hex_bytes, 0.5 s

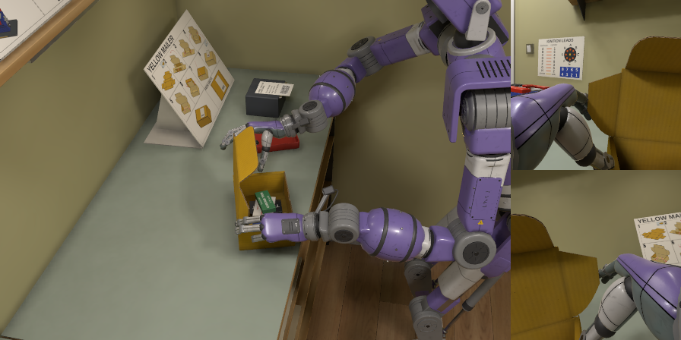R -74 993 1344, -56 63 -54, -83 -36 44, 96, tips 15 -12 123, 24 106 124, 7 106 126, -10 40 65. L -42 1004 1071, -60 63 49, 80 44 41, 68, tips 16 -6 125, 24 -89 126, 6 -89 126, -10 -40 66. Base. Camera 1921, -2 61 79, 100 4 0

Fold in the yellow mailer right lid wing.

7587B887B7FF8047F10008008008008008008008008008008008008008008008008008008003397ED81D7F07F17FA800800800800800800800800800800
